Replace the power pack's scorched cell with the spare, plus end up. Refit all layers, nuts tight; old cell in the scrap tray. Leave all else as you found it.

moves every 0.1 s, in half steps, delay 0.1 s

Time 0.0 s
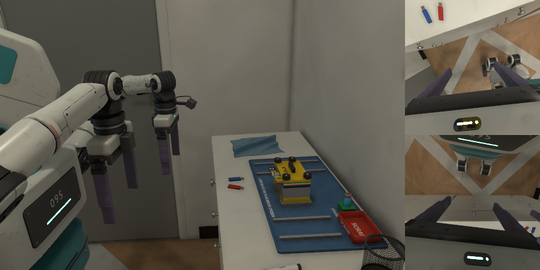C522 R449598405500600500515500599128e429545334 L469614485500600500485500401128e417563537

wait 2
R500498500503500500500
R500494500504502501500
R500492497509502502500e508514484
R500490497513504503500e512524473
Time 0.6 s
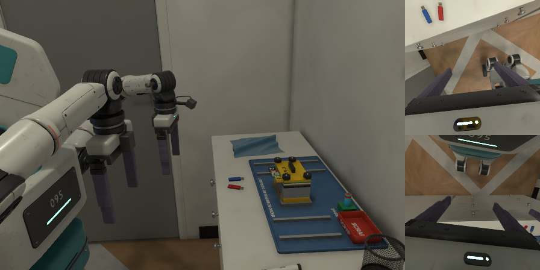C522 R449597405500600503516498599128e429545333 L469614485500600500485500401128e417563537

R501486493515506504500e511528468
R502482491517506504500e512532463
R506480487520510504500e511538455
R508478481523512503500e508544449
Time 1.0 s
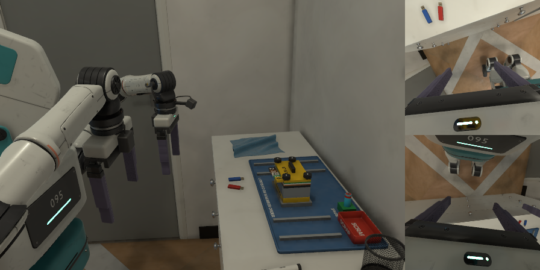C522 R450594403497599516520485597128e432551326 L469614485500600500485500401128e417563537

R509474474526514503500e506550445
R512472466527518504500e501556442
R517472457529522506500e497562438
R523472447529526506500e490566437
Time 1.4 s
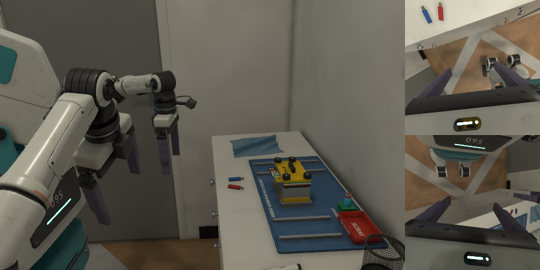C522 R452588397498593536533467588128e433562313 L469614485500600500485500401128e417563537

R524474437530530504500e481572435
R524478424530534504500e471580432
R525484412529538506500e461578434
R524490401528544507500e450574438
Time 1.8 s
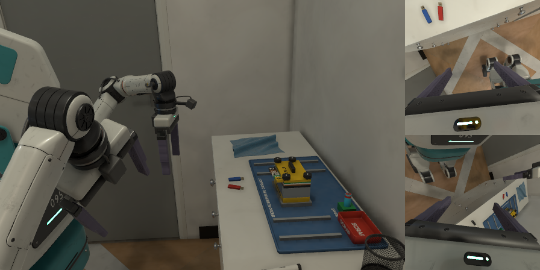C522 R458582381506582557554449567128e429578299 L469614485500600500485500401128e417563537

R520494390525548505500e437572441
R515500381522552505500e428566446
R507504374518554507500e418556451
R497506371513558506500e406542457 Le498500499
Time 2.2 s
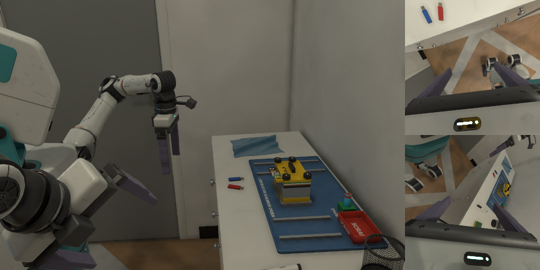C522 R462581356527571565576442531128e415595285 L469614485500600500485500401128e417563537

R487508371509560505500e400532467
R476508374505560507500e398516473 Le500498497
R472522392504552517500e403506483
R471538412507542526500e414494491
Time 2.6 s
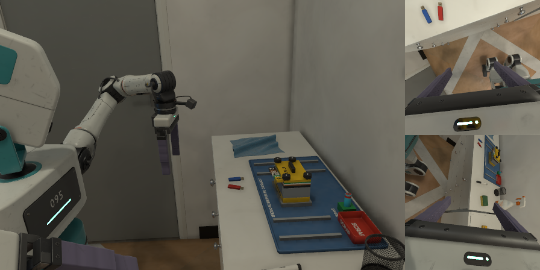C522 R459584327551568552583446489128e392602277 L469614485500600500485500401128e416563537

R471544425509536530500e423486499
R469538433504534529500e432472498
R467532442502532530500e437462505
R467524449500532528500e441454509
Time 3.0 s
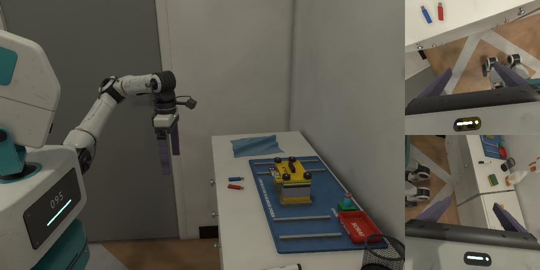C522 R452592311548577542586466463128e374599275 L469614485500600500485500401128e416563537

R469518456496530527500e445440514
R472512464494526526500e462436515
R478508474491524526500e476434517
R484504482490520525500e486428520
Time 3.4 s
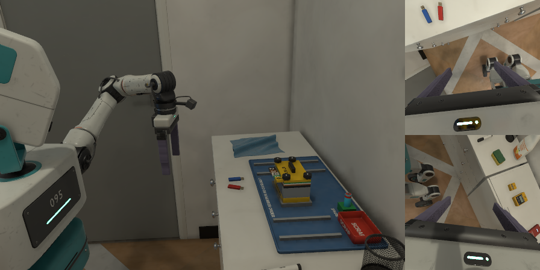C522 R446596302539587530582483445128e362587277 L469615485500600500485500401128e416562537

R489500488489518522500e495428522
R494500495491516521500e503436521
R498500499489514520500e513438521
R503500505489510520500
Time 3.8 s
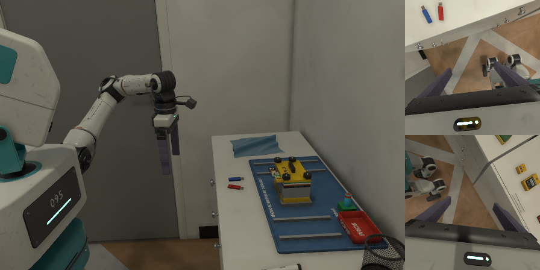C522 R444596300526595518576492435128e361571282 L469614485500600500485500401128e416562537

R507500511490508518500e525446523
R510502513490508515500e530456520
R510504513490506515500e530462520
R511504515491502514500e530464520
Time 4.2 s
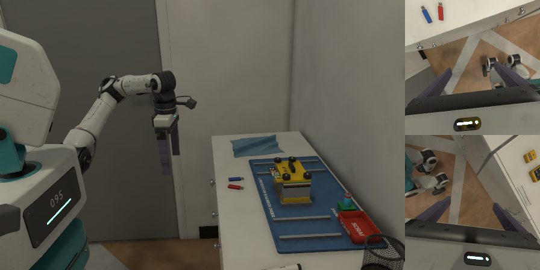C522 R445596302513599508572496431128e366559287 L469614485500600500485500401128e416563537

R513504516493502512500e530470517
R510504516494502511500
R509506515495500509500
R508506512496500505500
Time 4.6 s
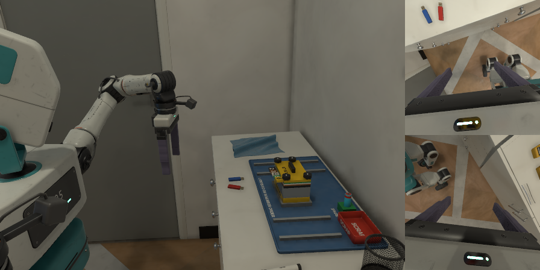C522 R448597306503600502571499430128e373551292 L469614485500600500485500401128e416562537

R508504509496500505500
R505502507
R503502505499500502500e508502499
hold
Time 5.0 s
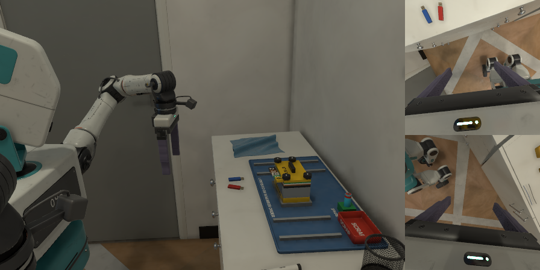C522 R449598308500600500571500430128e377548294 L469614485500600500485500401128e416562537

hold
hold
B500500501
B499500505
B498500512
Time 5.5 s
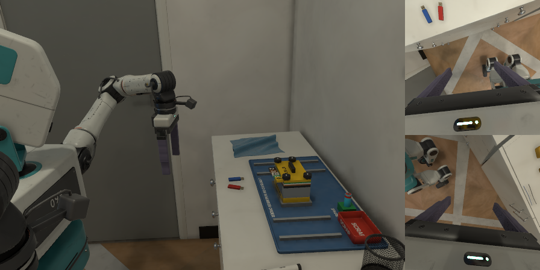C522 R449598308500600500572500430128e378549294 L468614485500600500486500401128e416563537

B498500520
B497500528
R502500501 B496500535
L499500502 B495500541
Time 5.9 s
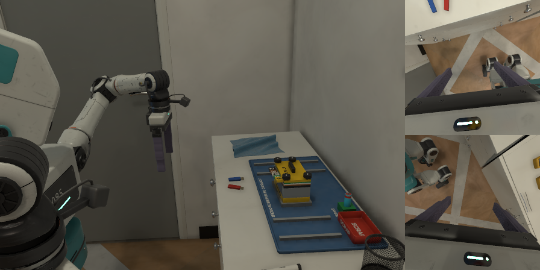C522 R456598314500600500576500435128e384549294 L462614492500600500493500400128e408563539

B495500547
L499500502 B494499553
R502500501 B493499558
B493500563
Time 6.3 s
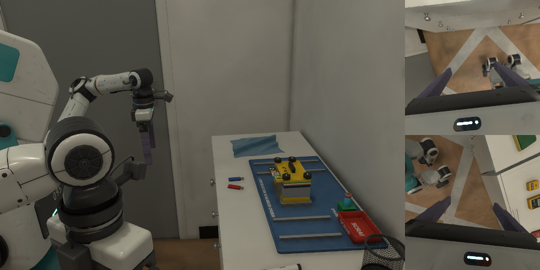C522 R468598328500600500585500448128e399548297 L446614505500600500508500400128e387563543

B492500568
B492499572
B491499575
B491500577
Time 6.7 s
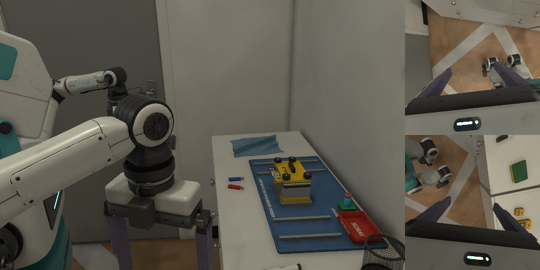C522 R480598350500600500595500468128e419548305 L421614519500600500529500404128e356563543

B491500579
B491499581
L498500499 B491499582
B491499581
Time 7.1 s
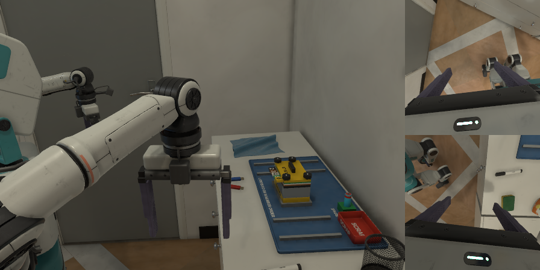C522 R489598379500600500600500492128e440548320 L390614528500600500552500415128e321563535

B490499580
B490499579
R500500500 B491500577
B492500574
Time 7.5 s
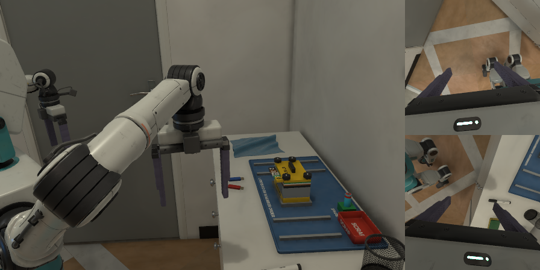C522 R490598408500600500599500517128e457548340 L357614528500600500572500430128e288563518

B492499571
B492499567
B493500562
L502500501 B494500557
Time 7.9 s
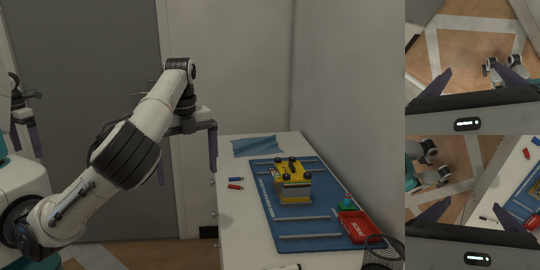C522 R485598434500600500593500538128e468548360 L329614522500600500585500447128e263563497

B494500552
R501502498 B495499546
R500500497 B495499540
R501500498 B496500533
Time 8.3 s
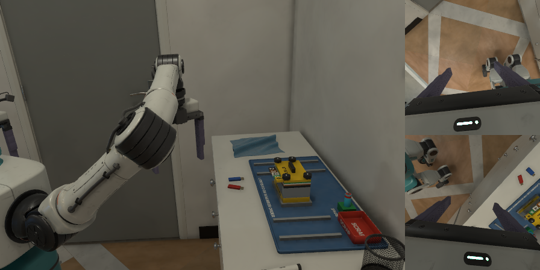C522 R478598451500600500586500552128e473548377 L310614514500600500592500461128e249563478

B497500526
B498500519
L502500501 B499500512
R501500498 L502500501
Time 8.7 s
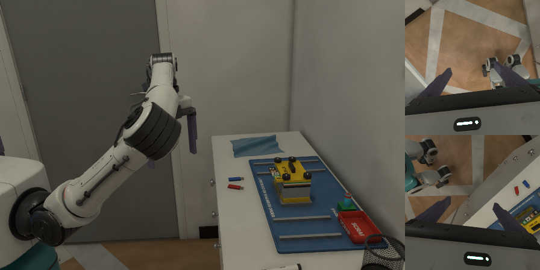C522 R473598459500600500581500558128e475548385 L302614509500600500595500468128e242563467

B504500499
B512500496
B521500495
B529500493
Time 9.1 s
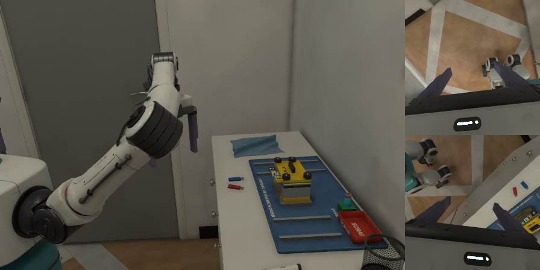C522 R475598461500600500582499558128e475549387 L304614512500600500595500468128e243563469

B536500491
B543500488
B549499487
B555499486
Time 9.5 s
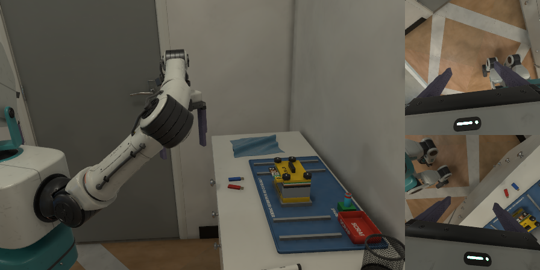C522 R482598474500600500583499555128e480549399 L313614530500600500594500465128e250563487

B559499484
B563499483
B566499483
B568499482
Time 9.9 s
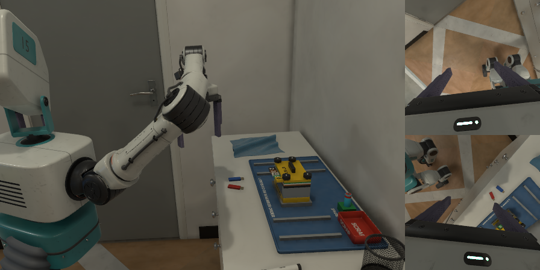C522 R495598493500600500586500551128e489549417 L328614558500600500592500460128e263563517

B568499482
B568499482
B567499482
B564499483
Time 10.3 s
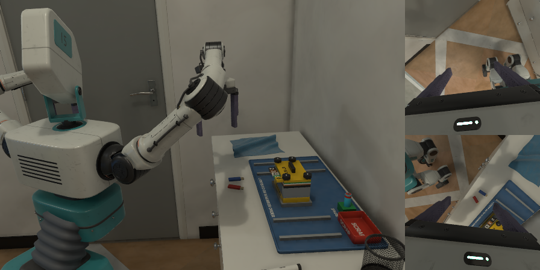C522 R510598514500600500589500546128e500549439 L348614588500600500589500455128e280563550

B561499484
B556499485
B551499486
B545499488
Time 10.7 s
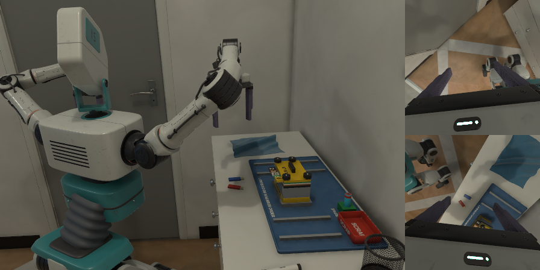C522 R525598531500600500591500542128e511549457 L366615613500600500587500451128e297563580

B539500490
B532500492
B524500494
B515500496
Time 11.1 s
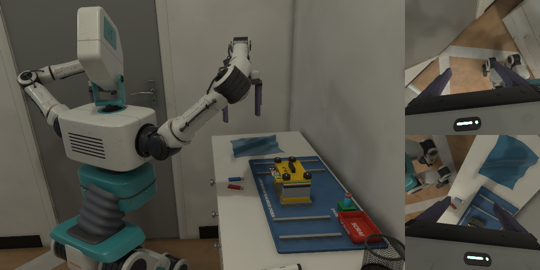C522 R534598542500600500592500539128e518549469 L378615629500600500586500448128e309563599

B507500498
hold
hold
hold
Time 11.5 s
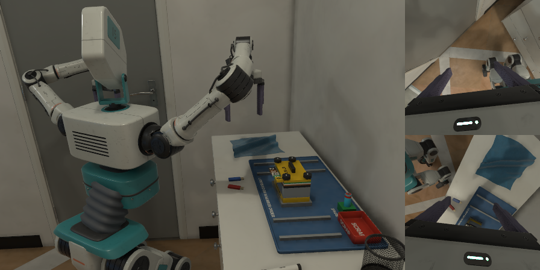C522 R535598543500600500592500538128e520549472 L380614631500600500585500448128e312563603

hold
R510504472500528500500
R521508440500558500500
R529512418500578500500
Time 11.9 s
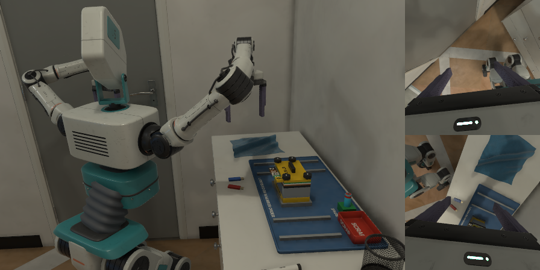C522 R537599539500600500597500524128e520549470 L380615631500600500585500448128e312563603

R532514404500592500500
R533514400500598500500
R534514399497600500500e468524435
R535514397497600500500e452504445
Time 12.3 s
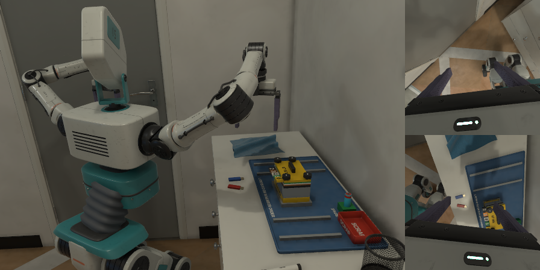C522 R544602518500600501589501455128e517558454 L380614631500600500585500448128e312563603

R535512397497598500500e444498449
R535512397497598500500e445494457
R537514395497600500500
R537514395498600499500
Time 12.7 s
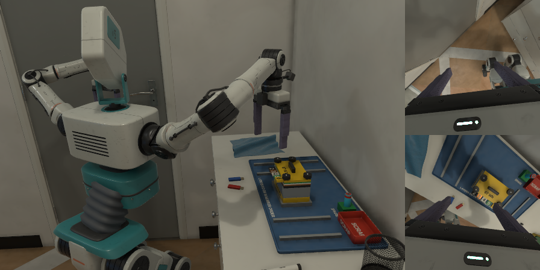C522 R552605496499600501533501406128e507559442 L380614631500600500585500448128e312563603

R534512401497596497500
R529508415496582499500
R522506435498562499500
R512504463498534499500
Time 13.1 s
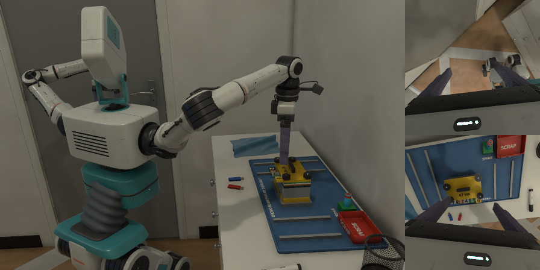C522 R559608476499600501467500406128e497556438 L380614631500600500585500448128e312563603

hold
hold
hold
R500510497500544500460
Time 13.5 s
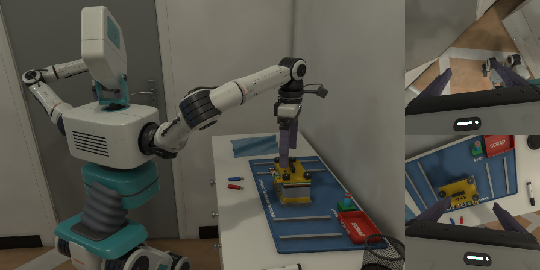C522 R560608473500600500458500409128e496556438 L380614631500600500585500448128e312563603

R498520496500590500460e492494501
R497524495500604500460e496510492
R498526493500604500500e498514490
R498524493500604500500e498510490
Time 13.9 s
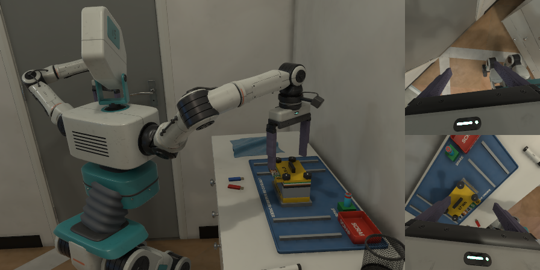C522 R560613472500600500412500453120e494555437 L380614631500600500585500448128e312563603

R497522495500606500460e498510490
R497522495500604500460e494504495
R497522495500594500460e492490504
R497512497500556500460
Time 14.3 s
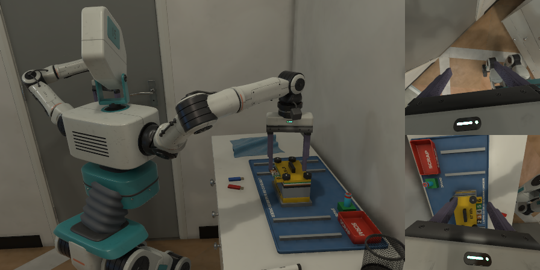C522 R559618471500600500404500530088e493557435 L380614631500600500585500448128e312563603

R498504499500518500500
R500500500500502500467
hold
hold
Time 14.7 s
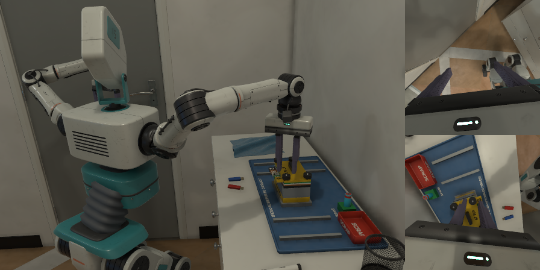C522 R559619471500600500411500545034e492555436 L380614631500600500585500448128e312563603

hold
R500514500500504500500
R500526500500510500500
R498528499500510500500
R498524499500508500484
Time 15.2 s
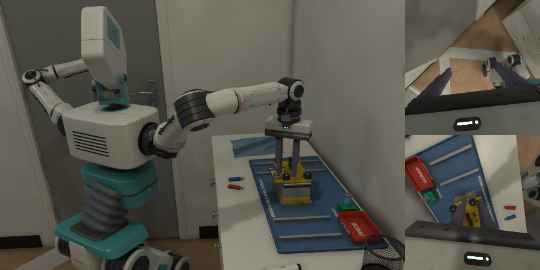C522 R559622471500600500413500549034e492556436 L380614631500600500585500448128e312563603

R500514500500500500500
R500506500500490500500
hold
R500500500500496500500
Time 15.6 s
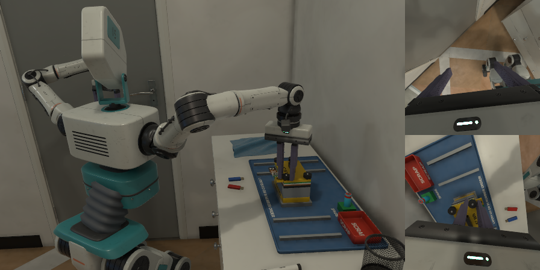C522 R559625470500600500412500547024e492556435 L380614631500600500585500448128e312563603

hold
R500500500500500500493
R500500500500500500504
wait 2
R500500500500450500500
R500500500500400500500e514540480
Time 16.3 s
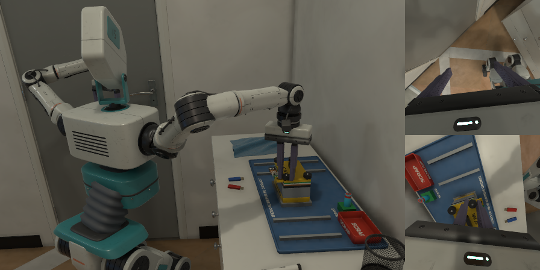C522 R559625470500600500411500546024e492557435 L380614631500600500585500448128e312563603

R500500500500386500500
R500500500500384500500
R500500500500382500500
R500500500500384500500e517540488
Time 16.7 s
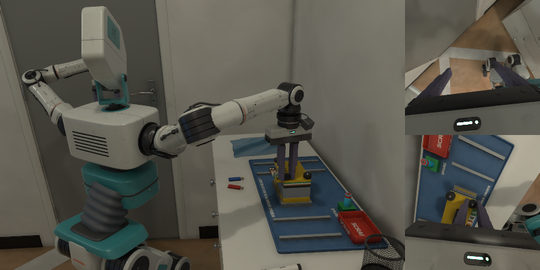C522 R559625470500600500406500467023e495565431 L380614631500600500585500448128e312563603

R500500500500384500500
R500500500500384500500
R500500500500384500500
R500500500500382500500e503506500
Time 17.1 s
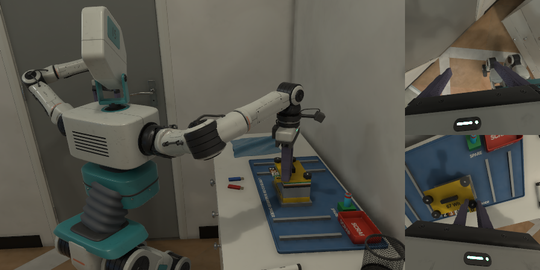C522 R559625470500600500467500406023e498572429 L380614631500600500585500448128e312563603

R500500500499382502500e499494502
R500500500499384502500e499494502
R500500500500384500500
R498500499500384500500e500500500
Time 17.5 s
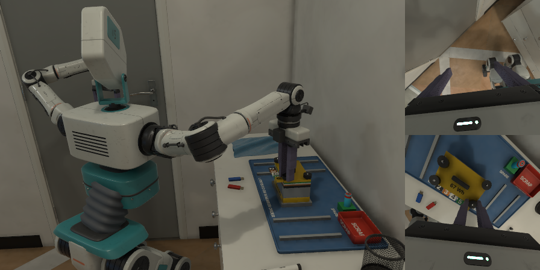C522 R559625470500600500554500416023e498573429 L380614631500600500585500448128e312563603

R498500499499382502500e502496501
R500500500499382502500e500494503
R500500500500384500500
R501500498500384500500e500500500
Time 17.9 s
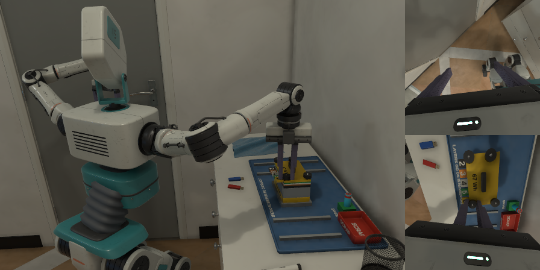C522 R559625471500600500599500490023e498573429 L380614631500600500585500448128e312563603

R501500498500382500500
R501500498500384500500e499494502
R501500498499384502500
R501500498500386500511e503504500
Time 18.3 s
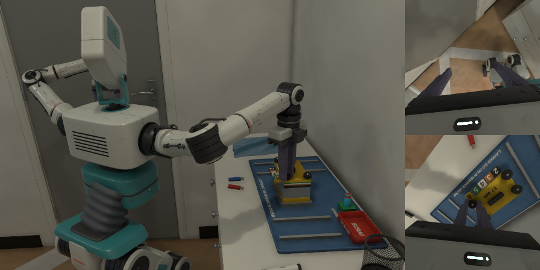C522 R559625471500600500570500571023e498573429 L380614631500600500585500448128e312563603

R500500500500404500500
R500500500499428502500
R500500500500460500500
hold
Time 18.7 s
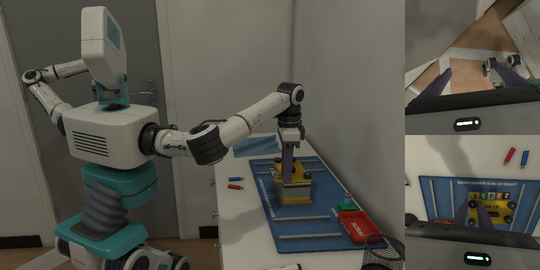C522 R559625470500600500505500600034e499576429 L380614631500600500585500448128e312563603

R500500500500498500500
hold
hold
hold
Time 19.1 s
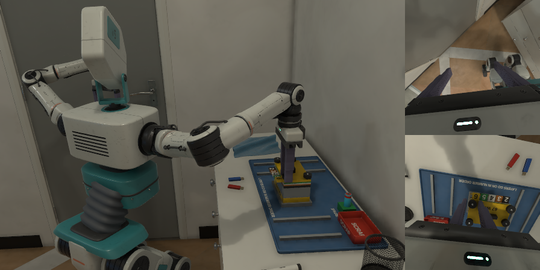C522 R559625470500600500499500600034e499576429 L380614631500600500585500448128e312563603

R500500500498550499500
R500500500498600499500
R498500499500614500500
R500500500502614501500
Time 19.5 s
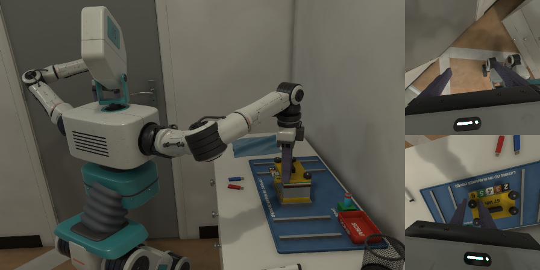C522 R559625470500600499546500589034e498573429 L380614631500600500585500448128e312563603

R501500498500616500500
R500500500500616500500
R499500502500614500500
R500500500500614500500
